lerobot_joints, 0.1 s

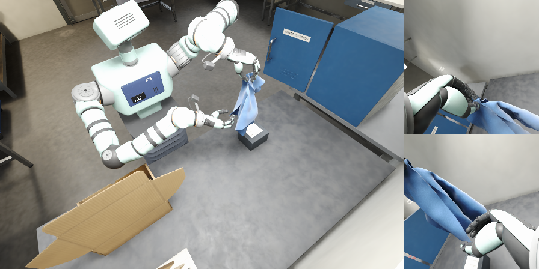R joints 76 19 -54 97 58 -51 138, 458 215 329, -20 95 -22, 96 14 -25, 19, tips 13 23 104, 18 54 105, 3 55 105. L joints 137 64 -97 94 134 -140 149, 498 259 504, 15 20 -97, -58 -77 -25, 1, tips 13 -34 103, 17 -48 105, 3 -48 104. Torso joints 295. Base. Camera 884 -138 925, -54 28 -79, 54 84 -7
{"right_j1.pos": 76.4, "right_j2.pos": 19.4, "right_j3.pos": -53.8, "right_j4.pos": 97.0, "right_j5.pos": 57.5, "right_j6.pos": -50.9, "right_j7.pos": 138.3, "right_grip.pos": 23, "right_thumb_x.pos": 12.9, "right_thumb_y.pos": 23.4, "right_thumb_z.pos": 104.1, "right_index_x.pos": 17.6, "right_index_y.pos": 54.3, "right_index_z.pos": 105.4, "right_middle_x.pos": 3.3, "right_middle_y.pos": 55.1, "right_middle_z.pos": 105.0, "left_j1.pos": 136.6, "left_j2.pos": 64.0, "left_j3.pos": -97.3, "left_j4.pos": 94.0, "left_j5.pos": 133.7, "left_j6.pos": -139.7, "left_j7.pos": 149.2, "left_grip.pos": 2, "left_thumb_x.pos": 12.6, "left_thumb_y.pos": -34.1, "left_thumb_z.pos": 102.9, "left_index_x.pos": 17.4, "left_index_y.pos": -47.8, "left_index_z.pos": 104.5, "left_middle_x.pos": 3.3, "left_middle_y.pos": -48.4, "left_middle_z.pos": 104.4, "t1.pos": 294.6, "forward.pos": 0.0, "left.pos": 0.0, "turn_left.pos": 0.0}

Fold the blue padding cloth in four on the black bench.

{"right_j1.pos": 76.5, "right_j2.pos": 18.0, "right_j3.pos": -54.0, "right_j4.pos": 96.2, "right_j5.pos": 56.5, "right_j6.pos": -51.1, "right_j7.pos": 138.8, "right_grip.pos": 23, "right_thumb_x.pos": 12.8, "right_thumb_y.pos": 23.4, "right_thumb_z.pos": 104.0, "right_index_x.pos": 17.6, "right_index_y.pos": 54.4, "right_index_z.pos": 105.9, "right_middle_x.pos": 3.3, "right_middle_y.pos": 55.7, "right_middle_z.pos": 105.0, "left_j1.pos": 136.6, "left_j2.pos": 64.0, "left_j3.pos": -97.3, "left_j4.pos": 93.9, "left_j5.pos": 133.7, "left_j6.pos": -139.7, "left_j7.pos": 149.2, "left_grip.pos": 0, "left_thumb_x.pos": 13.3, "left_thumb_y.pos": -38.9, "left_thumb_z.pos": 101.1, "left_index_x.pos": 17.7, "left_index_y.pos": -44.6, "left_index_z.pos": 103.0, "left_middle_x.pos": 3.3, "left_middle_y.pos": -48.6, "left_middle_z.pos": 104.0, "t1.pos": 294.6, "forward.pos": 0.0, "left.pos": -0.2, "turn_left.pos": 0.0}
